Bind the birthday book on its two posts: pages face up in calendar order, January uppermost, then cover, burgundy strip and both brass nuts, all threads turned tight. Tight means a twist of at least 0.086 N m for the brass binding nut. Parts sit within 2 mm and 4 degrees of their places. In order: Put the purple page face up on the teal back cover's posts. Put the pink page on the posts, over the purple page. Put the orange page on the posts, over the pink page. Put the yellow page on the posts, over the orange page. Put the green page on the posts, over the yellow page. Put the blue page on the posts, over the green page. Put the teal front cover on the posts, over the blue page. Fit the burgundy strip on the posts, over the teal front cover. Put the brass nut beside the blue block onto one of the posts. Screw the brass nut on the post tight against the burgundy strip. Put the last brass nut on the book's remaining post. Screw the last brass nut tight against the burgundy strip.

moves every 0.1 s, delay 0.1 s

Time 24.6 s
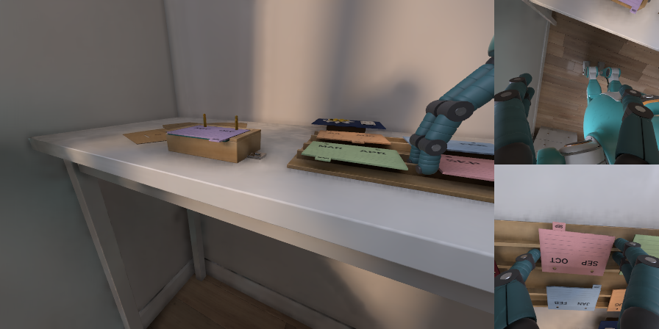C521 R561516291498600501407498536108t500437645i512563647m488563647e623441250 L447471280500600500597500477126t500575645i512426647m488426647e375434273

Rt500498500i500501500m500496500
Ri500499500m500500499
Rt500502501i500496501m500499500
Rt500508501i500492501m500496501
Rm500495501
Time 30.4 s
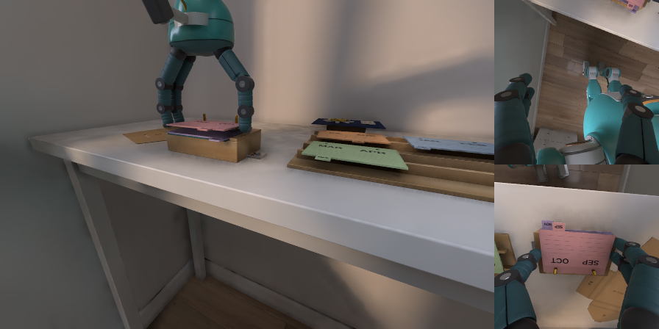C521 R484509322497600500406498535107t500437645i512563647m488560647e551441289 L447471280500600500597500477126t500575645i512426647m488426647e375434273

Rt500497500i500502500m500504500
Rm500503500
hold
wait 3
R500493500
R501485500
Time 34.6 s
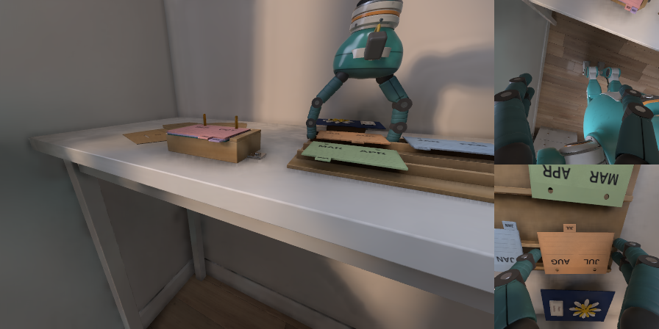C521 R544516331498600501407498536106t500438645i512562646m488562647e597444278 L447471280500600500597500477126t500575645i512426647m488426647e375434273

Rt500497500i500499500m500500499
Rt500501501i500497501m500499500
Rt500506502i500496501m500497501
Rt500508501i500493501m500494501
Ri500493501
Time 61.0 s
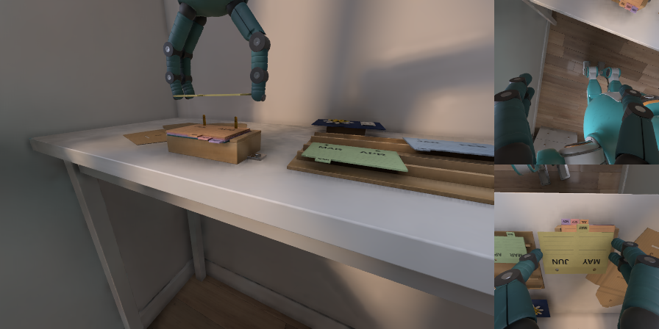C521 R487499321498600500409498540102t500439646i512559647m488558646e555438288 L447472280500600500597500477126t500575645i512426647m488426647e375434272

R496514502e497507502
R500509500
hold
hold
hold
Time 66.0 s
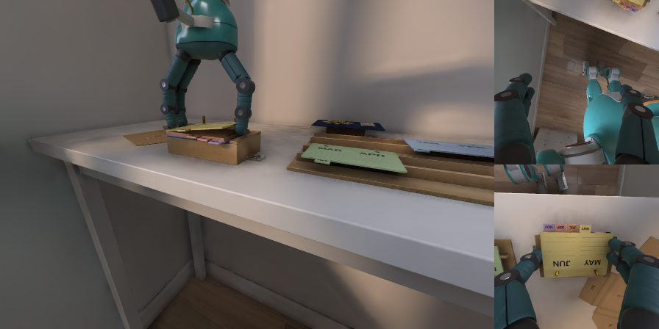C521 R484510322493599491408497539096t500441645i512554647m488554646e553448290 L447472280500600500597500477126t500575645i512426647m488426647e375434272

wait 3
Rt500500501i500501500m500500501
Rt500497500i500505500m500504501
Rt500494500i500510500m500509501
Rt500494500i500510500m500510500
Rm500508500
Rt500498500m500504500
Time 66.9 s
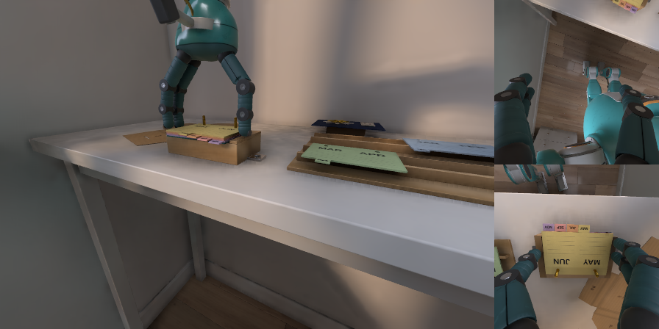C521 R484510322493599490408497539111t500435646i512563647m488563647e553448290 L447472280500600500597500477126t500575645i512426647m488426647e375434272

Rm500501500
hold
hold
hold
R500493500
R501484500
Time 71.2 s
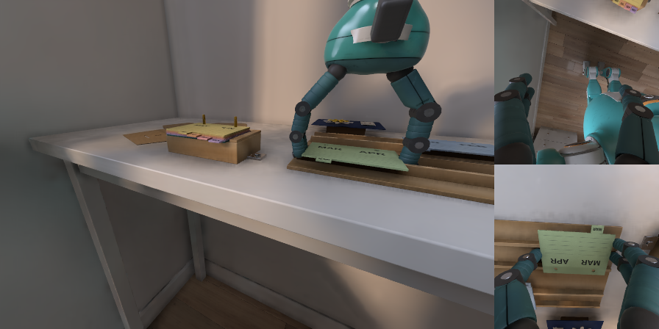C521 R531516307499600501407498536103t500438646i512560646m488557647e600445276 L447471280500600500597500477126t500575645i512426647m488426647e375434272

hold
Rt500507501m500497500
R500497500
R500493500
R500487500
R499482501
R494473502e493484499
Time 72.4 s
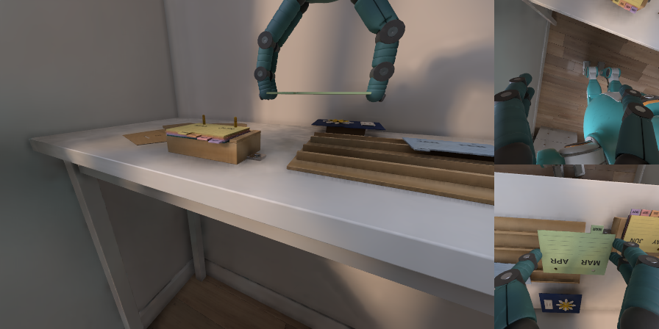C521 R517497311498600500406498535103t500439646i512560646m488557647e589436279 L447472280500600500597500477126t500575645i512426647m488426647e375434272

R448499518
R447501518
R450507517500500501500e448508510
R456512515e454509506
R470518510
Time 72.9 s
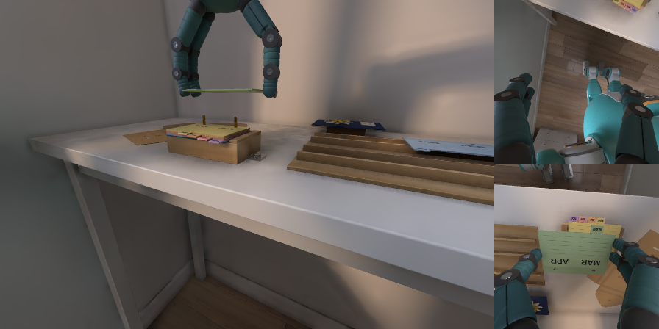C521 R490498321498600499406498535103t500439646i512560646m488557647e560438288 L447472280500600500597500477126t500575645i512426647m488426647e375434272

R484521505
R495518502
R499512500
R501507500
R501505500
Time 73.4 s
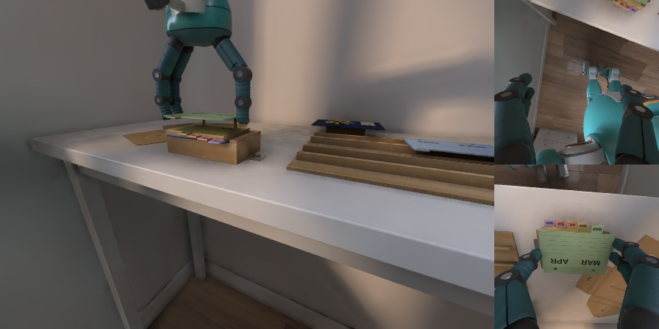C521 R483506323498600500406498535103t500439646i512560646m488557647e551443289 L447472280500600500597500477126t500575645i512426647m488426647e375434272

R501503500
R500502500
hold
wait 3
R500500500
R500502500
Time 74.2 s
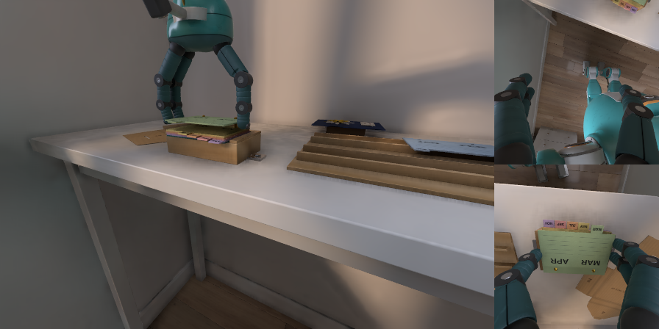C521 R484508323498600500407498535103t500439646i512560646m488557647e552444290 L447472280500600500597500477126t500575645i512426647m488426647e375434272

R500503500
R500503500
R500502500
R500502500
hold
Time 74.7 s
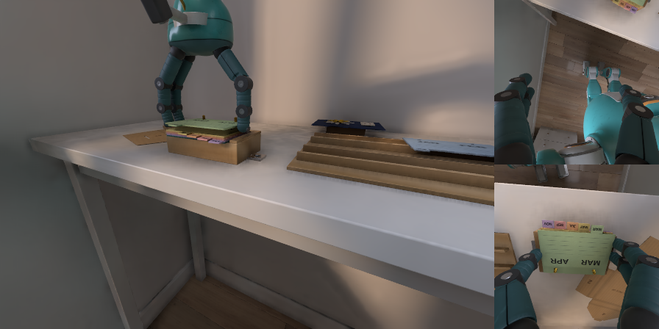C521 R484509323498600500407498535103t500439646i512560646m488557647e552445290 L447472280500600500597500477126t500575645i512426647m488426647e375434272

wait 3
R500501500
R500502500t500505501i500494501
Rt500502500i500498500m500499500
Rt500499500i500501500m500501500
Rt500498500i500502500m500502500
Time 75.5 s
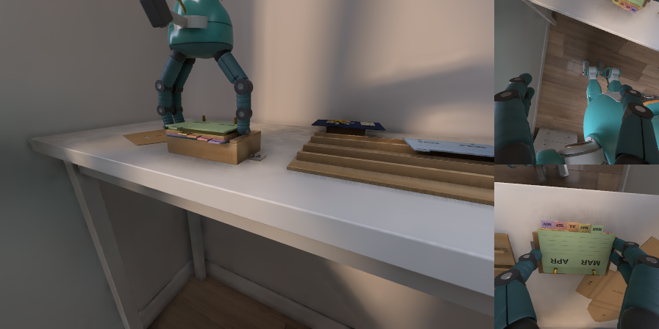C521 R484510323497600500407498535103t500438646i512560646m488558647e552445290 L447472280500600500597500477126t500575645i512426647m488426647e375434272

Rt500497500i500503500m500504500
Rt500496500i500504500m500505500
Rt500497500m500505500
Rt500499500
hold
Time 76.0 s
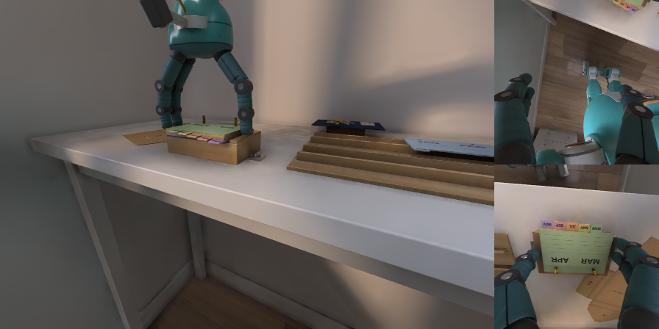C521 R484510323498600500406498535114t500433646i512565646m488564647e552445290 L447472280500600500597500477126t500575645i512426647m488426647e375434272

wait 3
R500492500
R501484500
R508476500
R519473498e518482495
R535477497e532484495
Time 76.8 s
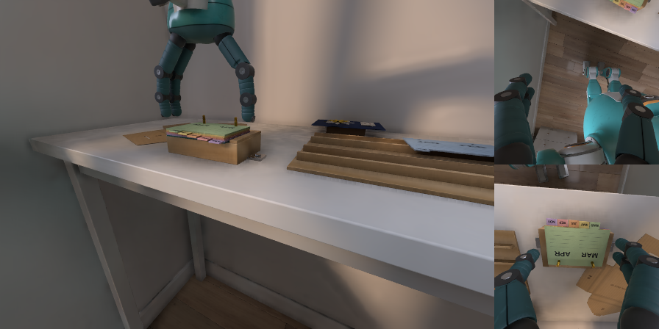C521 R485504323498600500407498535114t500433645i512565646m488564647e553442289 L447472280501600500597500477126t500575645i512426647m488426647e375434272

R548484496e545488493
R555492496e550494491
R556496496500501499500e550497488
R556499495e548500486
R555498495e548500482
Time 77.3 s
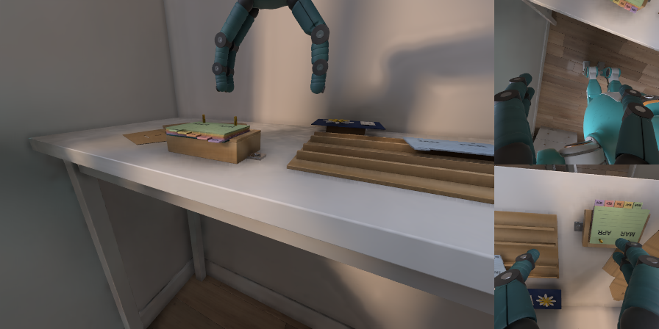C521 R509496321498600500407498536114t500433645i512565646m488564647e576436285 L447471280500600500597500477126t500575645i512426647m488426647e375434272

R556501495e545501480
R556501496e543501477
R555500496e540502475
R555501496e538503473
R555502496
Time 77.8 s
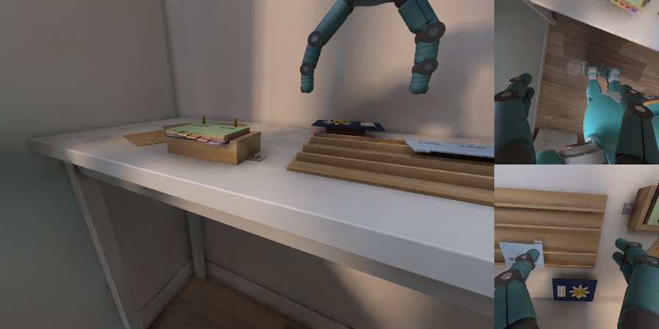C521 R540496318498600501407498536114t500433645i512565646m488564647e600437273 L447472280501600500597500477126t500575645i512426647m488426647e375434272

R555504496
R554510496
R549515496
R535523497e517508482
R521528499
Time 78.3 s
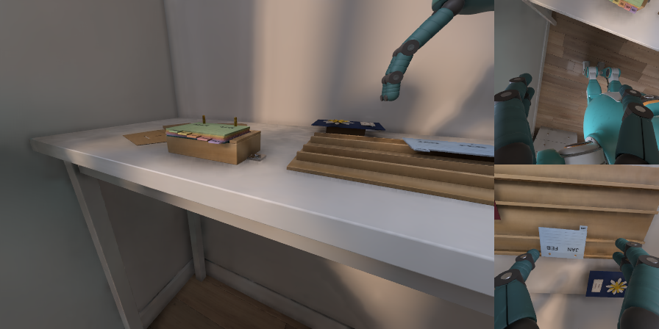C521 R568500316498600501407498536114t500433645i512565646m488564647e617442258 L447472280501600500597500477126t500575645i512426647m488426647e375434272

R508524500
R502517500
R500508500
hold
hold
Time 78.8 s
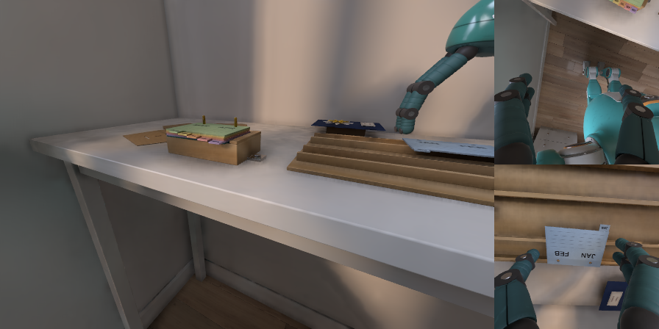C521 R574511315499600500407499536114t500433645i512565646m488564647e620445256 L447472280500600500597500477126t500575645i512426647m488426647e375434272

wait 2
R500505500
R500510501501500500500
R500512500
R500510500
R500508500
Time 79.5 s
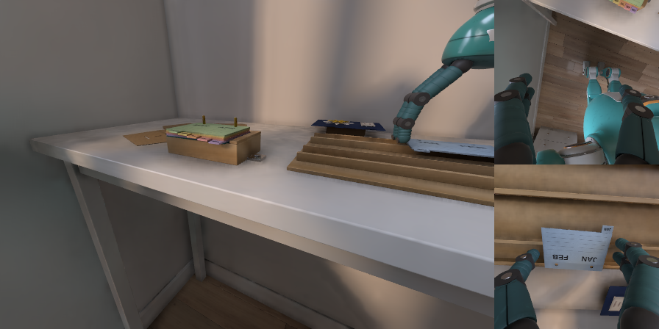C521 R574515315499600501407499536114t500433645i512565646m488564647e620447256 L447472280500600500597500477126t500575645i512426647m488426647e375434272

R500506500
R500503500
R500501500
Rt500506500i500495500m500497500
Rt500507500i500494501m500496500
Ri500494501m500496500
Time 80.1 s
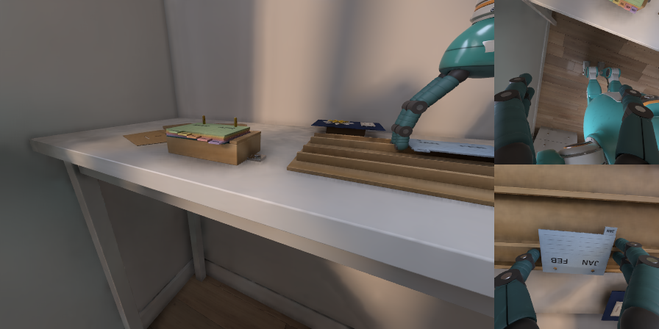C521 R574517315499600501407499536112t500435646i512564646m488564647e621448256 L447472280500600500597500477126t500575645i512426647m488426647e375434272

Rt500498500i500499500m500496500
Rt500498500m500501500
Rt500502501i500496501m500499500
Rt500508501i500493501m500495500
hold
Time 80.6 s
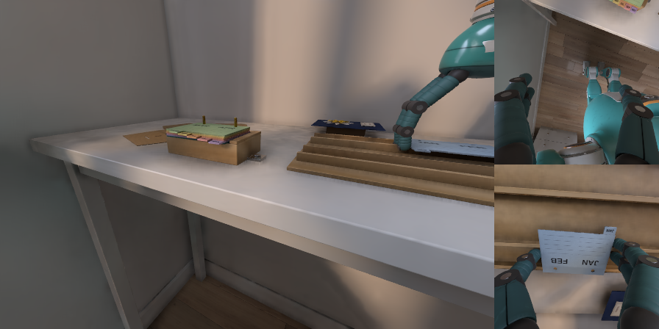C521 R574517315499600501407499536107t500437646i512561646m488560647e621448256 L447472280500600500597500477126t500575645i512426647m488426647e375434272

Rt500507501i500493501m500495501
Rt500507501i500492501
hold
hold
R500497500
R500494500
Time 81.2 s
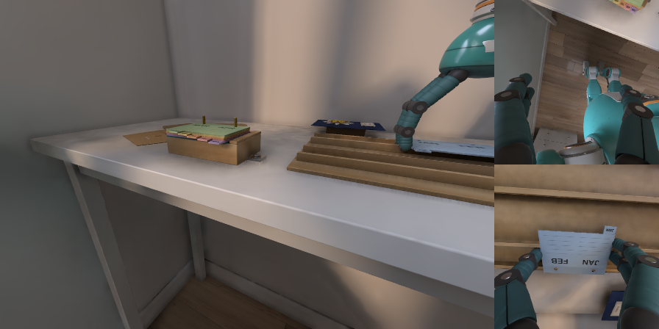C521 R574517315499600501407499536103t500439646i512560647m488558647e621448256 L447472280500600500597500477126t500575645i512426647m488426647e375434272

R500489500
R499484500
R495475501
R489469501e493485503
R475468502
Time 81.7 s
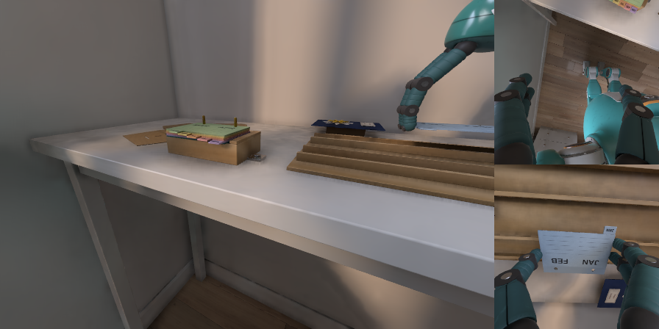C521 R573507316499600502407498536103t500439646i512560647m488558647e620445256 L447472280500600500597500477126t500575645i512426647m488426647e375434272

R461473503
R452480504
R449488504e471492527
R448494503e467491527
R447498503e466494526
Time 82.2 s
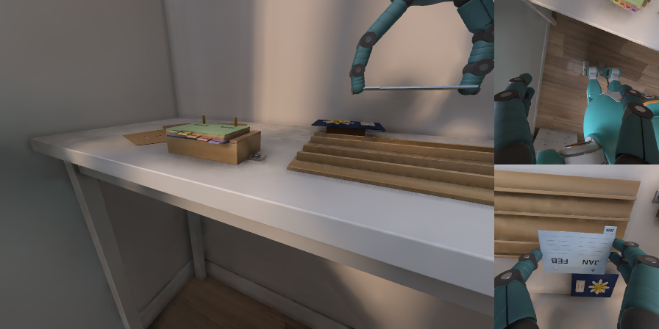C521 R550496317499600501407498536103t500439646i512560647m488558647e609439266 L447472280500600500597500477126t500575645i512426647m488426647e375434272

R447500504e463497526
R447500505499500500500e461498524
R447500504e458497522
R447500504
R447501504
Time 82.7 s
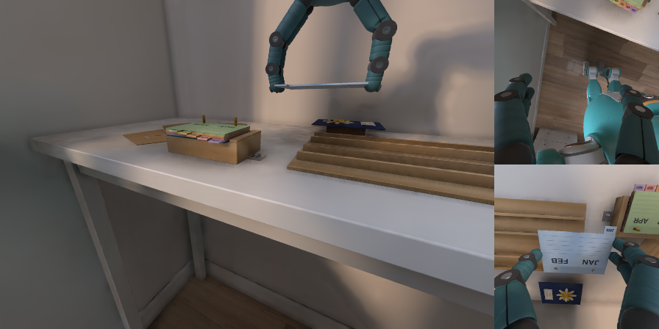C521 R521496320499600500407499536103t500439646i512560647m488558647e588436280 L447472280500600500597500477126t500575645i512426647m488426647e375434272

R447501504
R447502504e453501511
R448505504500499501500e452501508
R452509504
R459513503
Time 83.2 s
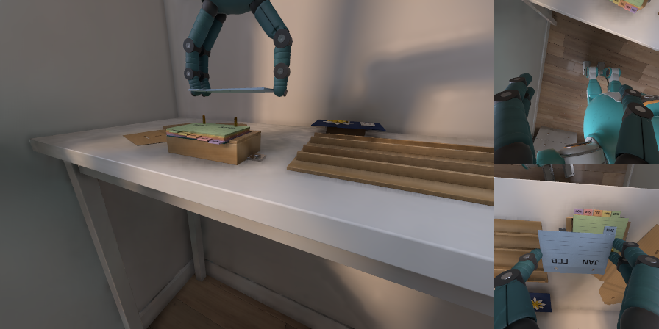C521 R493498322499600499407499536103t500439646i512560647m488558647e563437287 L447472280500600500597500477126t500575645i512426647m488426647e375434272

R474517502
R488519501
R497515500
R500510500
R501507500501500500500
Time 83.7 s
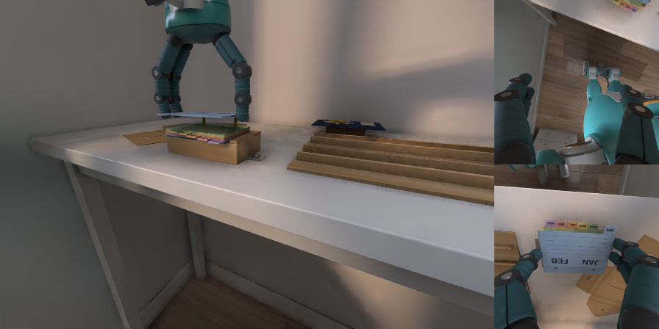C521 R483506322498600499407499536103t500439646i512560647m488558647e551443289 L447472280500600500597500477126t500575645i512426647m488426647e375434272

R501505500
R500503500
hold
R500500500
hold
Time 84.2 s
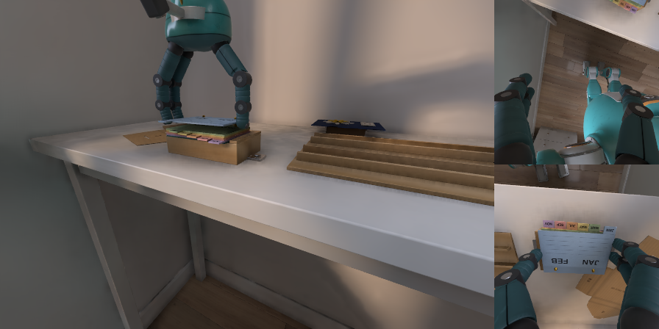C521 R483508322498600500407498536103t500439646i512560647m488558647e551444290 L447472280500600500597500477126t500575645i512426647m488426647e375434272

hold
hold
R500500501500501500500
hold
R500501500
R500502500
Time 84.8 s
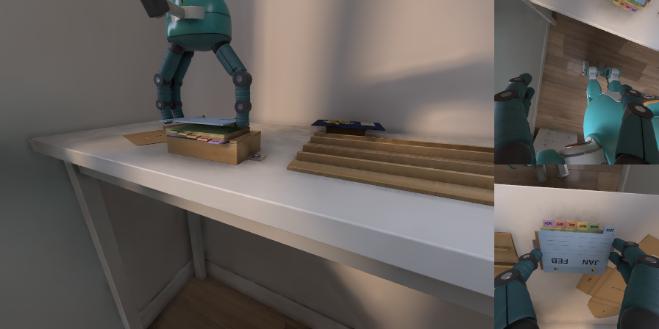C521 R483508323498600500407498536103t500439646i512560647m488558647e551444290 L447472280500600500597500477126t500575645i512426647m488426647e375434272

R500503500
R500503500
R500502500
R500501500
hold
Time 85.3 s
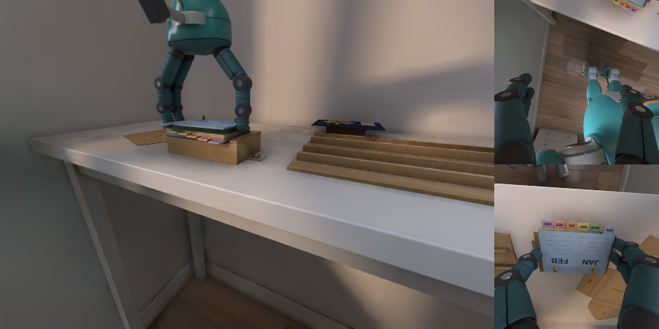C521 R483509323498600500407498536103t500439646i512560647m488558647e551445290 L447472280500600500597500477126t500575645i512426647m488426647e375434272

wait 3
R500502500
R500503500t500505501i500494501m500497500
Rt500502500i500498500m500499500
Rt500499500i500501500m500501500
Rt500498500i500502500m500502500
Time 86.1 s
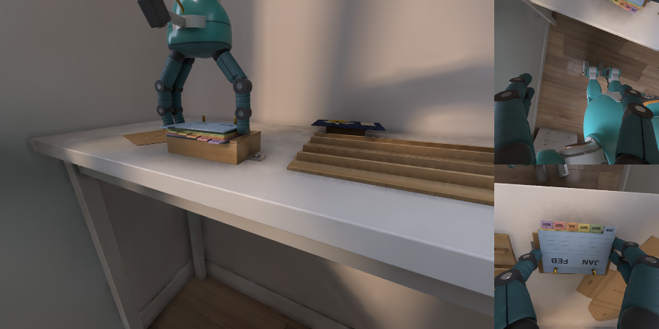C521 R483510323498600500407498536103t500438646i512560647m488558647e551445290 L447472280500600500597500477126t500575645i512426647m488426647e375434272

Rt500497500i500503500m500504500
Rt500497500i500504500m500504500
Rm500504500
Rm500503500
hold
Rm500502499
hold
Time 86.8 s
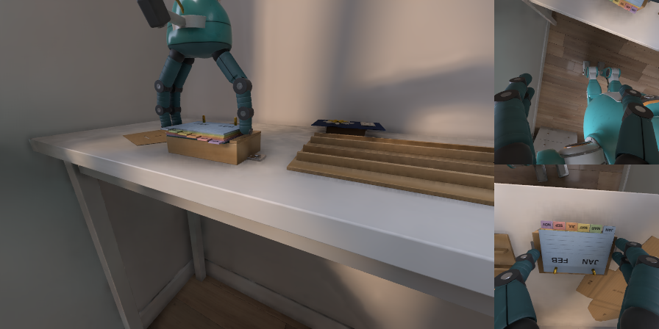C521 R483510323498600500407498536114t500434645i512565646m488564647e551445290 L447472280500600500597500477126t500575645i512426647m488426647e375434272

hold
R500493500
R501485500
R507477498e506484496
R516474496
R531477492
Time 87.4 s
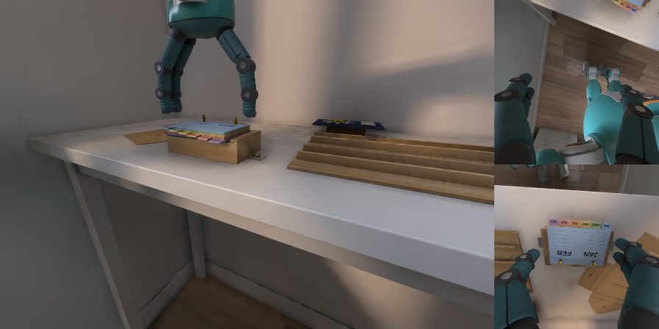C521 R485502322498600500407498536114t500434646i512565646m488565646e552441289 L447471280501600500597500477126t500575645i512426647m488426647e375434272

R544484489
R551491487e550491491
R552496487e550494488
R552499487e550497485
R552500487e549500482
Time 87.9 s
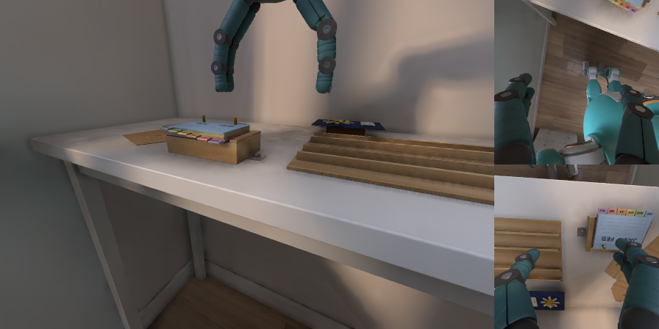C521 R509496316498600501407498536114t500434646i512565646m488565646e575435284 L447472280501600500597500477126t500575645i512426647m488426647e375434272

R553499487e548499478
R552500486e544500476
R551500487
R551501487
R552500487
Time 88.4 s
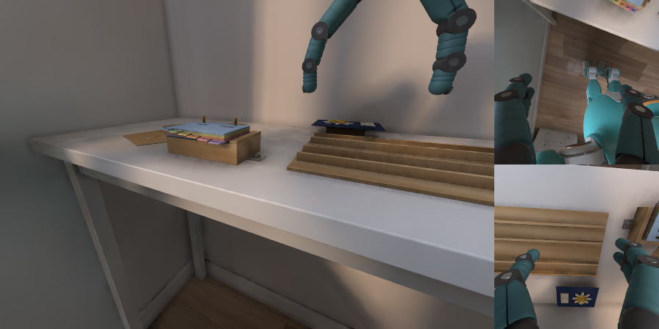C521 R538496309498600501407498536114t500434646i512565646m488565646e601436272 L447472280501600500597500477126t500575645i512426647m488426647e375434272

R552500487
R552500487e533502462
R552499487e530502460
R552499487e527504460
R552500487e523504460
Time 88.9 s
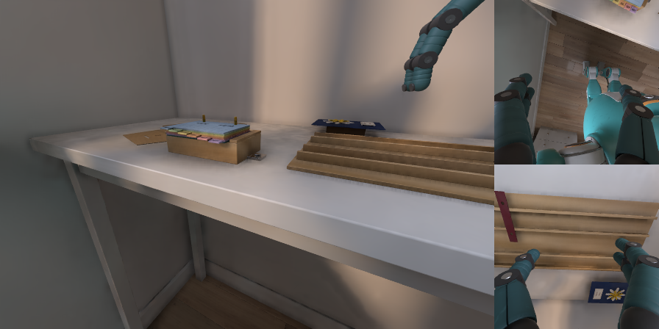C521 R566496302498600501407498536114t500434646i512565646m488565646e620438252 L447472280501600500597500477126t500575645i512426647m488426647e375434272

R552500487e520505460
R551500487e517505460
R552500488500500500500e514505461
R552500488e510504465
R552500488e508503466
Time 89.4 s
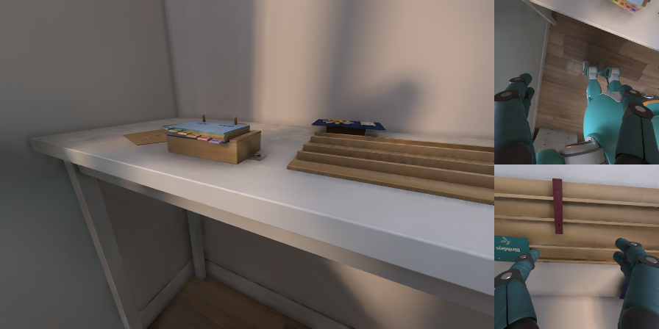C521 R594496294498600501407498536114t500434646i512565646m488565646e630441230 L447472280501600500597500477126t500575645i512426647m488426647e375434272

R552501487
R551503488
R551506488500500500500
R550511488
R545517489
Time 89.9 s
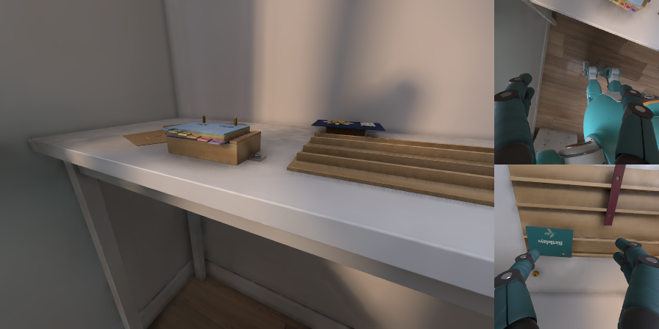C521 R622498287498600501407498536114t500434646i512565646m488565646e633443214 L447472280501600500597500477126t500575645i512426647m488426647e375434272

R531523493
R517527496
R507523499
R501515500
R499507500
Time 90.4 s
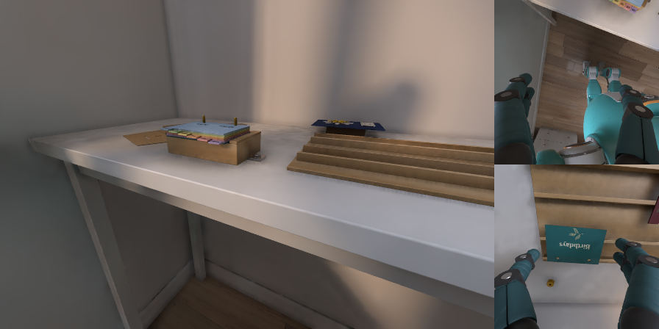C521 R634510284498600500407498536114t500434646i512565646m488565646e634444209 L447472280500600500597500477126t500575645i512426647m488426647e375434272

hold
R500500500
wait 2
R501505499
R502510499501499500500
R502512499
R501510499
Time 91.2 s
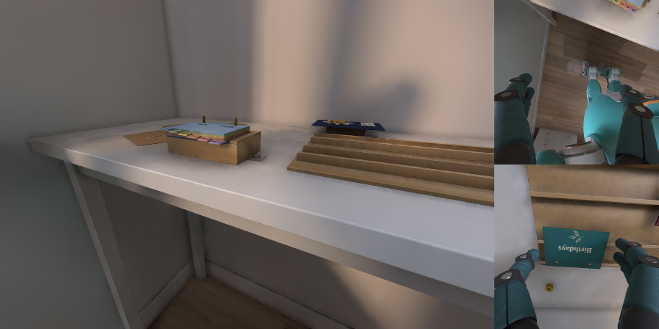C521 R634513284499600501407498536114t500434646i512565646m488565646e634445209 L447472280500600500597500477126t500575645i512426647m488426647e375434272

R500508500
R499506500
R499504500
hold
hold
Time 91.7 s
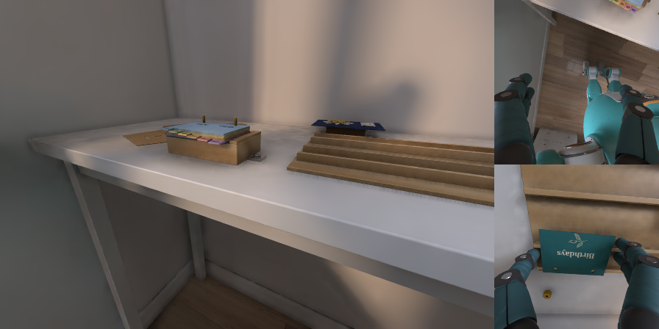C521 R634517284499600501406498535114t500434646i512565646m488565646e634445209 L447472280500600500597500477126t500575645i512426647m488426647e375434272

Rt500505500i500495500m500495500
Rt500506500m500494500
Ri500495500m500494500
Rt500499500i500499500m500499500
Rt500501501i500496501m500498501
Rt500505501i500494501m500496501
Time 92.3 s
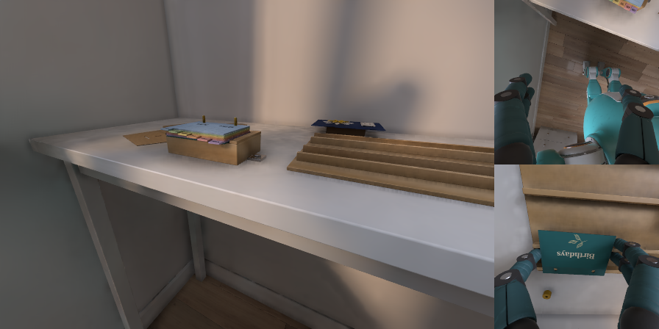C521 R634517284499600501406498535106t500438645i512562646m488559646e634445210 L447472280500600500597500477126t500575645i512426647m488426647e375434272

Rm500495501
Rt500507501i500493501m500495501
Rt500507501
Ri500493501m500495500
hold
R500499500
R500497500
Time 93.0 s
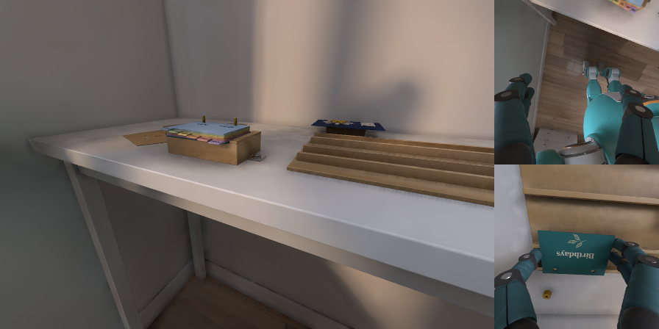C521 R634517284499600501406498535103t500438646i512560647m488557647e634445210 L447472280500600500597500477126t500575645i512426647m488426647e375434272

R501494500
R501488500
R499482500
R493473502
R486468504
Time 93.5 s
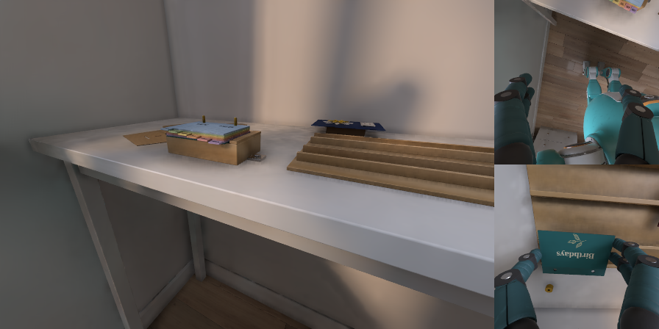C521 R634512284499600502406498535103t500438646i512560647m488557647e634445209 L447472280500600500597500477126t500575645i512426647m488426647e375434272

R472468507
R460474510
R452482512
R448489513499500500500e497495526
R447495513
